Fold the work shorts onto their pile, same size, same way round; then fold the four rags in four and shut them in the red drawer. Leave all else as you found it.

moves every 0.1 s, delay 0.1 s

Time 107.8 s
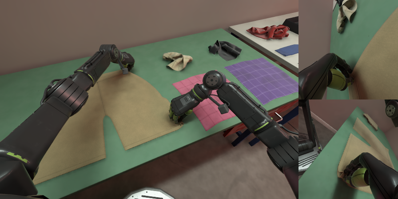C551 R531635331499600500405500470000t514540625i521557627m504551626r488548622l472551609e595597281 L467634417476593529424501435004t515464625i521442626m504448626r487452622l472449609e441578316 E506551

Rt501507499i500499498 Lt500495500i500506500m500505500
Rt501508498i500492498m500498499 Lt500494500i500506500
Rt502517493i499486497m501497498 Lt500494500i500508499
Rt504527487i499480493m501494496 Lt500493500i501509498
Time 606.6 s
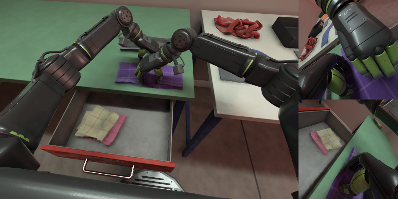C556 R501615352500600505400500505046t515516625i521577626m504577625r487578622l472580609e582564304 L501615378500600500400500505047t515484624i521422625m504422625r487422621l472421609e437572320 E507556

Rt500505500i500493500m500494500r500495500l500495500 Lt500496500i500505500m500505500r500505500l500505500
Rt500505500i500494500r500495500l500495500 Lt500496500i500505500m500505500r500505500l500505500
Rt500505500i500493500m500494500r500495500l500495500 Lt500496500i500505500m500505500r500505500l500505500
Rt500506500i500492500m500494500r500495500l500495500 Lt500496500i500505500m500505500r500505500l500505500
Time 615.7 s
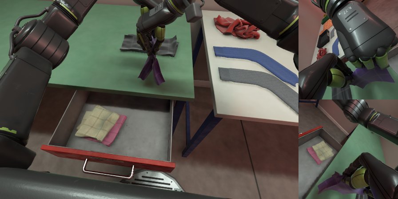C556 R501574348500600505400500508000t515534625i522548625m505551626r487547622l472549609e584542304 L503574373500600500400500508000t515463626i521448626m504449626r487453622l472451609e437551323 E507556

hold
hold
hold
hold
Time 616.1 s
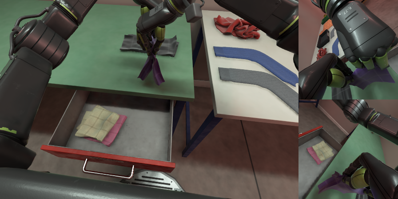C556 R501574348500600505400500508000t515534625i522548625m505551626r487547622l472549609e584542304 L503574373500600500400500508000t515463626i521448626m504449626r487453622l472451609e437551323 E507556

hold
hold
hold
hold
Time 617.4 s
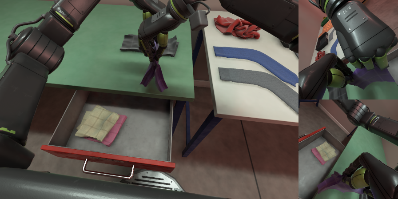C556 R503574339502600505401502510000t515534625i522548625m505551626r487547622l472549609e590541302 L506574364502600500400502510000t514463626i521448626m504449626r487453622l472451609e432555322 E507556

R507499478 L508499478
R507499478499501499500 L508499479500501499500
R507499479499501498500 L508499479500501498500
R508500479500501498500 L508500479
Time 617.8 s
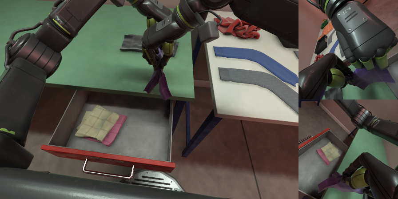C556 R507574329505600505401504512000t515534625i522548625m505551626r487547622l472549609e596540298 L509574354504600500401504511000t514463626i521448626m504449626r487453622l472451609e429559321 E507556

R508500479500500498500e511494492 L508500479499501498500e496503499
R508500479500500497500 L509500479499500498500
R509501478499500497500 L509501479500500497500
R510502478499500498500 L510503479500500497500
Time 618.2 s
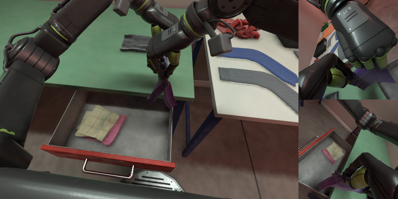C556 R510574320508600505401508512000t515534625i522548625m505551626r487547622l472549609e601538295 L513574345507600499401507512000t514463626i521448626m504449626r487453622l472451609e427561320 E507556

R510503479500500498500 L510503479500500498500
R510503479500500497500 L511504480499500498500
R511504479499500497500 L511504480499500497500
R511505481499500497500 L511504481500500497500
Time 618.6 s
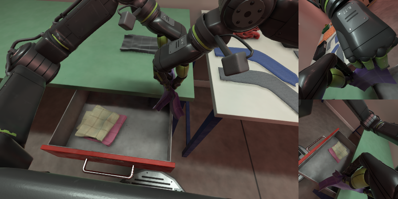C556 R514576312511599505401511512000t515534625i522548625m505551626r487547622l472549609e604538292 L517576337511599499401511512000t514463626i521448626m504449626r487453622l472451609e426564320 E507556

R511505482 L512505482500500497500
R512505482500500497500 L513505483
R514505483500500497500 L513505484500500498500
R516506484499500497500 L515506485500500497500
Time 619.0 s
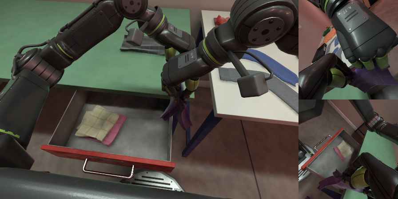C556 R521579303516599504402515512000t515534625i522548625m505551626r487547622l472549609e610539287 L524578328515599498402515512000t514463626i521448626m504449626r487453622l472451609e428568319 E507556

R518507485499500497500 L518507485500500496500
R519508486499500496500e514500485 L520508486500500496500
R519508486500500496500 L519509487499500497500
R516509488500500496500 L516510488500500497500
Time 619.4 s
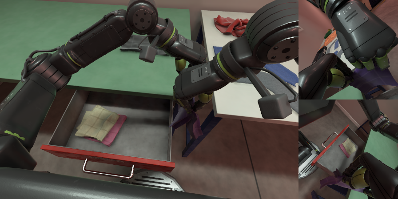C556 R529582297520598503403520512000t515534625i522548625m505551626r487547622l472549609e616540280 L532582322520598498403520511000t514463626i521448626m504449626r487453622l472451609e433572319 E507556

R513511489499500497500 L512511490500500497500
R506514492499500497500 L507513493500500497500
R501517495500500497500 L501517495500500497500
R498520496500500497500 L498521496500500497500
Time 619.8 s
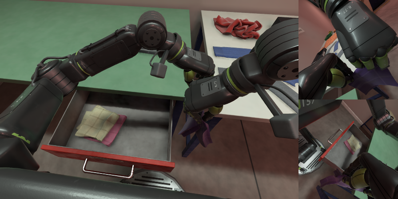C556 R534588294525597502404524512000t515534625i522548625m505551626r487547622l472549609e618542278 L537588318524597497404524511000t514463626i521448626m504449626r487453622l472451609e433577318 E507556

R497521496500500497500 L497522497500500497500
R495520497 L495520498500500498500
R492516498500500498500 L492517498500500498500
R485513498 L486513499500500498500
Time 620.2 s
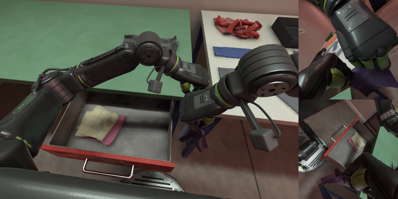C556 R533596293528596502404527511000t515534625i522548625m505551626r487547622l472549609e617546280 L536596317527596497404527511000t514463626i521448626m504449626r487453622l472451609e431583315 E507556

R479511499500500498500 L479511500500500498500
R475509499 L476510500500500498500
R474508499499500499500e476500523 L476509500500500498500
R476507499499500499500 L476507500500501498500e476502489
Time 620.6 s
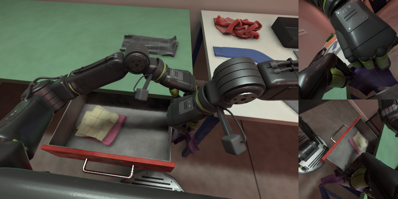C556 R525602292531595502405530511000t515534625i522548625m505551626r487547622l472549609e606547292 L528602317530595497405530511000t515463626i521448626m504449626r487453622l472451609e419588309 E507556

R477506498500501499500 L477506500
R477505499500501499500 L478505500500500498500
R477506499500500498500 L478507500
R478506499 L478506501499500499500
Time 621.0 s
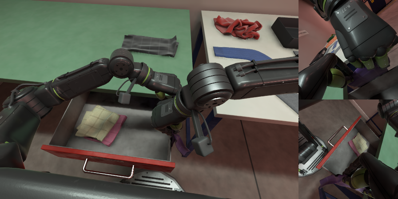C556 R516606293533594501406533512000t515534625i522548625m505551626r487547622l472549609e598548298 L519605317533595496406533512000t515463626i521448626m504449626r487453622l472451609e412588305 E507556

R479507499500500499500 L479507501499500499500
R480509500 L481510502500500499500
R482511501 L483512502
R483514501500500500500 L484514502500500499500
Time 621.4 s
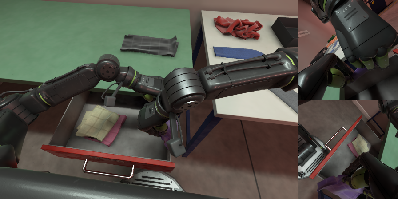C556 R506610293535594501407535511000t515534625i522548625m505551626r487547622l472549609e585551305 L509610318534594496407535511000t515463626i521448626m504449626r487453622l472451609e402589298 E507556

R485514500500500499500 L485514502
R491508499 L491509501
R497502499
hold
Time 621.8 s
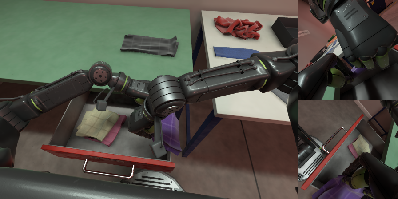C556 R502615294537593501407536511000t515534625i522548625m505551626r487547622l472549609e580553307 L504615318535593496407535511000t515463626i521448626m504449626r487453622l472451609e399590294 E507556

hold
hold
hold
R497502499 L497502501
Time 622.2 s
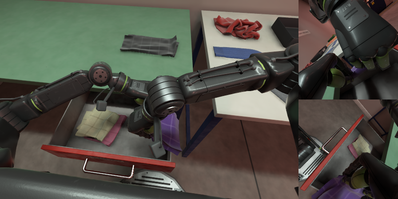C556 R501615294536593502407536511000t515534625i522548625m505551626r487547622l472549609e580553307 L504615318535594496407535511000t515463626i521448626m504449626r487453622l472451609e399590294 E507556

R495506499 L495506501
R496504499 L496504501500500499500
hold
L501499500
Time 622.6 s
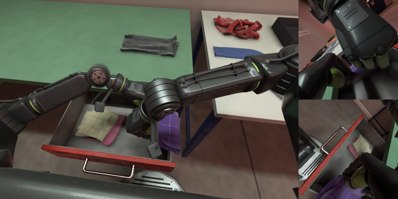C556 R500617294536593502407536511000t515534625i522548625m505551626r487547622l472549609e578555307 L502617319536593495407536511000t515463626i521448626m504449626r487453622l472451609e398590292 E507556

hold
R501499498
R499502499 L500501500
R497505499499500500500 L498505500
R495508499 L496509501
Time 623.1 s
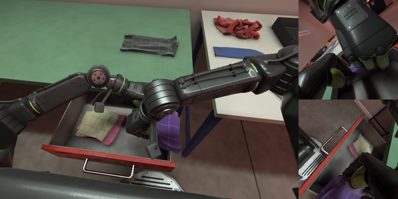C556 R499618294536593501407536511000t515534625i522548625m505551626r487547622l472549609e577556307 L502618319536593495407536511000t515463626i521448626m504449626r487453622l472451609e397591292 E507556

R494511499500500499500 L494511501500500499500
R493513499 L494513501
R493513499 L494514501
R495514499 L495514501
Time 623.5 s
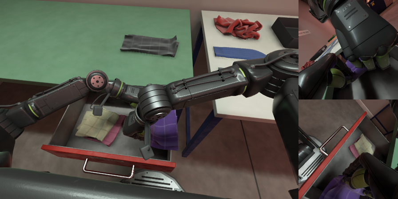C556 R496623295537593501408537511000t515534625i522548625m505551626r487547622l472549609e574558308 L499623319537593495408537511000t515463626i521448626m504449626r487453622l472451609e396592289 E507556

R496514499500501500500 L496513501
R496514499 L496514501
R495514499500500500500 L496514501
R495513499 L496514500
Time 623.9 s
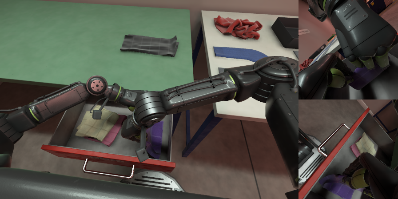C556 R494630295538593501408538512000t515534625i522548625m505551626r487547622l472549609e571562308 L497630319537593495408537511000t515463626i521448626m504449626r487453622l472451609e395594287 E507556

R495513499 L495513500
R495514500 L495513501
R494514500 L495514501
R493513500 L495513501
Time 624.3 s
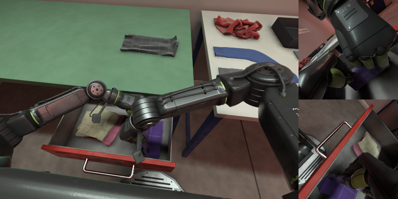C556 R491637295538592501408538511000t515534625i522548625m505551626r487547622l472549609e568568308 L494637320537593495408537511000t515463626i521448626m504449626r487453622l472451609e395596284 E507556

R493513499 L494513500500500499500
R493512499 L493512501
R493512499 L493512501e498500498
R492512500 L492512501501500501500
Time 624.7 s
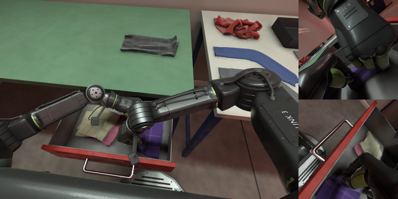C556 R488643296538592501408538511000t515534625i522548625m505551626r487547622l472549609e564572307 L491643320538593495408538511000t515463626i521448626m504449626r487453622l472451609e395597282 E507556

R491510500500500501500 L491510501
R492507500500500502500 L492507501500500501500
R494505500 L494504501500500502500
R497502499 L497502501
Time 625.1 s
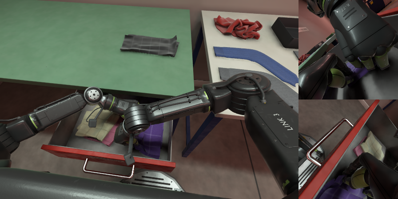C556 R485647296537593501408536511000t515534625i522548625m505551626r487547622l472549609e561575306 L488647321536593495407536511000t515463626i521448626m504449626r487453622l472451609e394597281 E507556

hold
hold
hold
R500499499500500503500t502520493i498493497m500496497r500502500l500502500 L500499500501500502500t502480493i499510496m500504498r500498500l500498500
R499499499500500505500t501507497i499505501m499506499r500506499l498510501 L499499500501500505500t501494497i500496501m500494500r500493500l499493501
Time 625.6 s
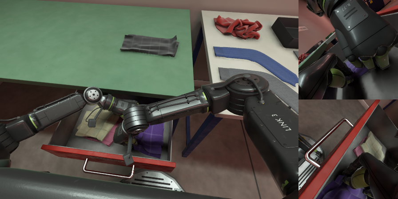C556 R484647296536593501407536511000t515534625i522548625m505551626r487547622l472549609e562575306 L487647321535594495407535511000t515463626i521448626m504449626r487453622l472451609e393596281 E507556

R498499499501500508500t500493499i499517502m499513500r500517500l499522501 L498499500501500507500t501509499i500487501m500487500r499483501l499482501
R497499500501500510500t501488499i500523501m500516500r499522500l501523500 L498499500501500509500t501515499i500482501m501484500r499480501l500480500
R497499500502500510500t501485500i499519499m500512500r500518500l502515499e514505496 L497499500501500511500t500518499i500483498m501488499r501486500
R497499501502500510500t500491500i500513499m500509500r501509499l502506499 L496498500502500511500t500510500i500487499m500490500r501492499
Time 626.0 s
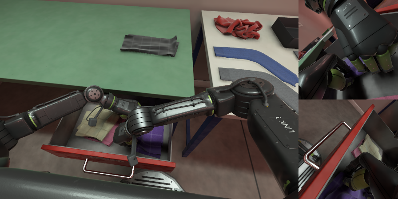C556 R482648296524597502404524511022t515528624i521565627m504565625r487566622l472570610e567578305 L485648321524597497404524511022t515472625i521435627m504436626r487435623l472433610e393594284 E507556

R496498501501500511500t500497500i500503499r501503500 L495498500502500511500i500496499r501495499l501495499
R495498501501501511500l500501500 L494498499501500511500
R495498500502501511500r500501500 L495497500501500510500t500499500m500499500
R494497500502500510500 L494497501501500510500
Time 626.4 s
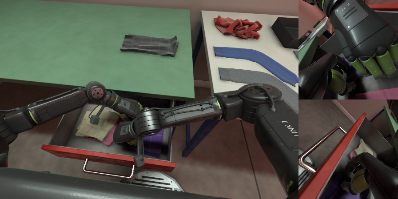C556 R480648297511599504401510512034t515522624i521572625m504571625r487571622l473573609e572581302 L483648321510600499401510512035t515479624i521428626m504429626r488429621l473427609e393592286 E507556

R495497501501500508500 L495497499501500509500
R496498501501500506500 L497497499501500506500
L498498500
L500499500500500501500
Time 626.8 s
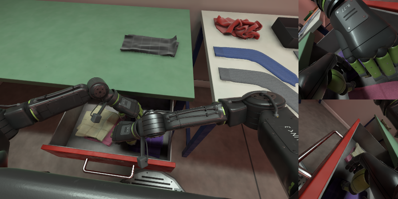C556 R476647297498600506401497512034t515522624i521571625m504571625r487572621l472574609e575585300 L479647322497600500401497512034t515478624i521428626m504429626r488428621l473426609e394590289 E507556

hold
R501499499 L501499499
hold
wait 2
R500493499 L500493499
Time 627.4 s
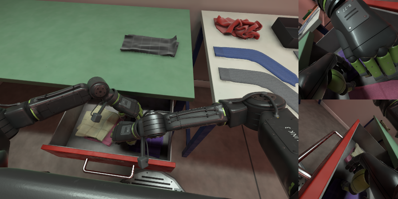C556 R476647297498600506401497512034t515522624i521571625m504571625r487572621l472574609e575585300 L479647322497600500401497512034t515478624i521428626m504429626r488428621l473426609e394590289 E507556

R499487499500500501500 L499487499
R497480499 L498480499
R497476499 L497476499
R498473499 L498473500
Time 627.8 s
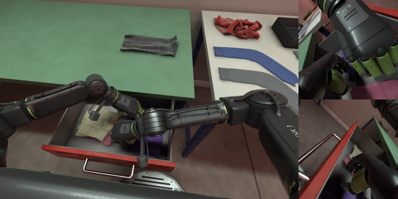C556 R475641297497600506401496512034t515522624i521571625m504571625r487572621l472574609e575581301 L478641322497600500401497512034t515478624i521428626m504429626r488428621l473426609e392587289 E507556

R499473499e497480509 L499473500
R500473500500500499500e497479509 L500473500500500499500
R500474499 L500473500
R500473500 L500473501
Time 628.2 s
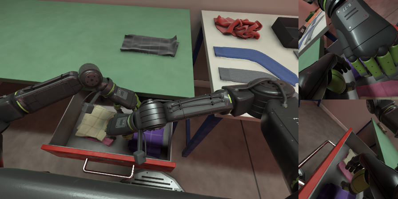C556 R475631297498600506401497512034t515522624i521571625m504571625r487572621l472574609e574575304 L478631322497600500401497512034t515478624i521428626m504429626r488428621l473426609e391584290 E507556

R500473500500499499500 L501473502500500499500
R501473500 L501473503
R500474500 L501473503
R500474501500500499500 L501473504
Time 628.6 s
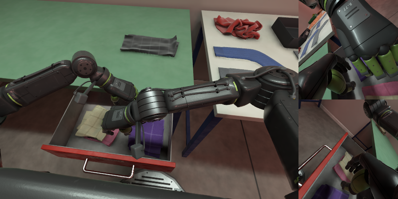C556 R475618298499600506401498512034t515522624i521571625m504571625r487572621l472574609e574565307 L478618324498600501401498512034t515478624i521428626m504429626r488428621l473426609e391579293 E507556

R501474501 L502473504500500499500
R501473501 L502474505
R501474501 L501475505499500499500
R501479501500500499500 L501478504
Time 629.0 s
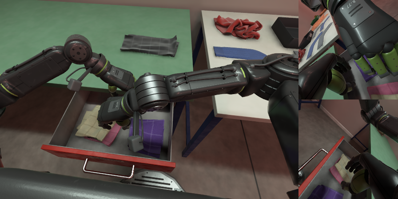C556 R475608299500600506401499512034t515522624i521571625m504571625r487572621l472574609e573560308 L478608325499600501401499512034t515478624i521428626m504429626r488428621l473426609e392576296 E507556

R501485501 L501484502
R501491500 L501491501
R501497499 Le499496501
hold
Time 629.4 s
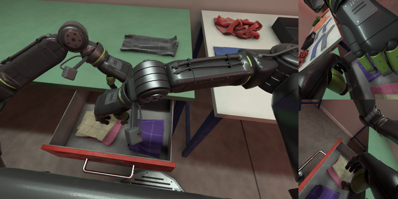C556 R475601299501600506401500512034t515522624i521571625m504571625r487572621l472574609e573555308 L478601327500600500401500512034t515478624i521428626m504429626r488428621l473426609e393573298 E507556

hold
hold
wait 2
L501500499
R502499499
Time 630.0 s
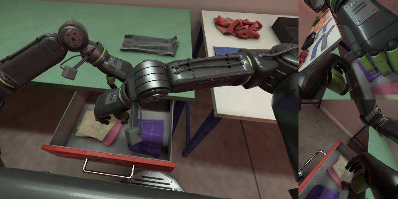C556 R475602299501600506401500512034t515522624i521571625m504571625r487572621l472574609e573555308 L478602327500600500401500512034t515478624i521428626m504429626r488428621l473426609e392573298 E507556

hold
R501499499
hold
R504497501500501501500t500496500i500504500m500504500r500504500l500504500 L498496501501498499500t500504500i500496500m500496500r500496500l500496500
R511493505500504502500e514494497 L494492505501495499500
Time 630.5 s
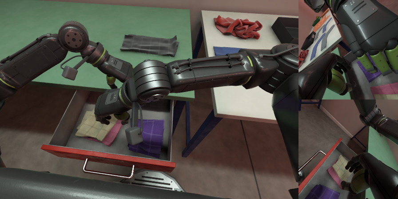C556 R475602299501600506401500512034t515522624i521571625m504571625r487572621l472574609e573555308 L478602327500600500401500512034t515478624i521428626m504429626r488428621l473426609e392573298 E507556

R520488510500507502500e523493494 L488488510500492498500
R529484516500510503500e532495489 L482484515500488497500
R532483521500512504500e536495487 L480482519501486496500
R531485523501512504500 L482484521501486496500
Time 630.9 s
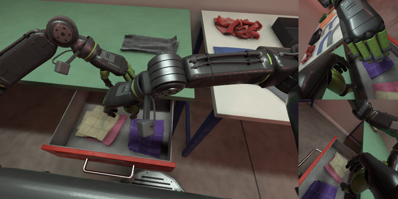C556 R483598304498600506402497522042t515518624i521575625m504575625r487576621l472578609e583554305 L473598332503600500400503500042t515481624i521425626m504425626r488424621l473422609e388571294 E507556

R528488524501511504500 L486488521500486496500
R525490526501511504500 L491489523501485496500
R523496529500511503500 L496496523501486496500
R521498532501511503500 L500498524501488496500e502498502
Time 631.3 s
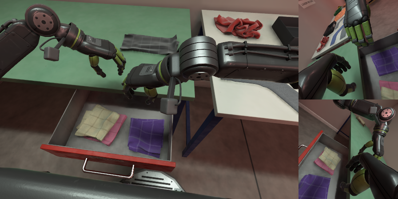C556 R495591317492599508409490541042t515518624i521575625m504575625r487576621l472578609e598552298 L466591343510599503404510475042t515482624i521424626m504425626r488424621l473422609e385568291 E507556

R520499534502510504500 L502499526502489497500
R519501535502509504500 L502500528503489497500
R519501538502509503500 L503501529502489497500
R518500540502509503500 L503501531502489497500
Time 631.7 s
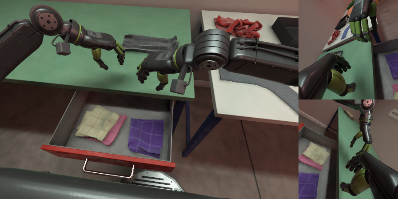C556 R502592330488599511416484552042t515518624i521575625m504575625r487576621l472578609e602555295 L467592354514599507409515461042t515482624i521424626m504425626r488424621l473422609e387569293 E507556

R517501540502509504500e502502498 L503500532503489497500
R516502541502509504500 L503501532503489497500
R515501542502509504500 L504501532503489497500
R514502542502509504500 L505502533502489496500
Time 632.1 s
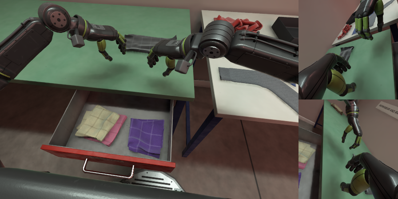C556 R510593351485598515426478564042t515518624i521575625m504575625r487576621l472578609e603557294 L468593371517598513419522446042t515482624i521424626m504425626r488424621l473422609e393572299 E507556

R512502542503509503500 L504502533502490496500
R510502541503510503500 L504502532503490497500
R509502540503509503500 L505502532504490497500
R509503540504509503500e486502509 L506503532504490497500
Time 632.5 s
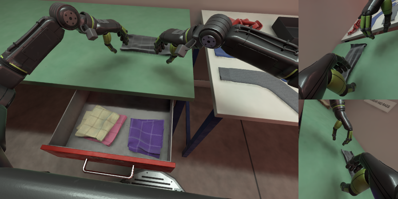C556 R515594370482596521437473572042t515518624i521575625m504575625r487576621l472578609e598559297 L470594386520596518429528435042t515482624i521424626m504425626r488424621l473422609e400574304 E507556

R508505540504509503500 L506504531504491498500
R507506540504509503500 L507505531504491498500
R507507539504509502500 L508507531504491498500
R507508539504509502500 L509508531504491498500
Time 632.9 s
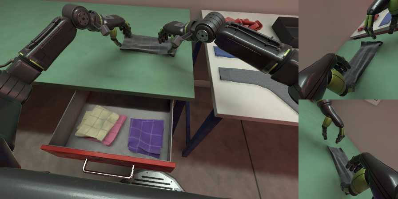C556 R518597389481594528448466578042t515518624i521575625m504575625r487576621l472578609e590561301 L473596400521594526440534427042t515482624i521424626m504425626r488424621l473422609e409575309 E507556

R506508540504509502500 L510508532504491497500
R506509540505509502500 L510508532504491497500
R505509535504508502500 L509507528504492498500
R504507526503507502500 L508505521504494499500
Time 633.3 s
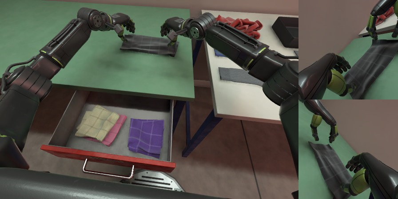C556 R521600405483592535458461582042t515518624i521575625m504575625r487576621l472578609e580564304 L476600413521592532451539422042t515482624i521424626m504425626r488424621l473422609e418576313 E507556

R502503515 L505503512503496499500
R501500505502502500500 L502500504
hold
hold
